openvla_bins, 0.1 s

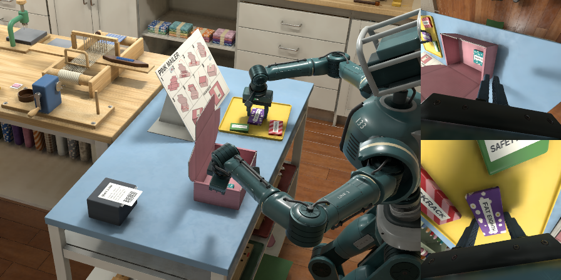R 187 -104 2284, 4 66 75, -97 -16 19, 56. L 34 130 1702, -3 41 91, -34 85 -39, 8. Base. Camera 1199, 3 -83 -56

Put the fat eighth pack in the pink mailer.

128 115 119 128 127 127 123 128 128 128 128 128 128 21 128 128 128
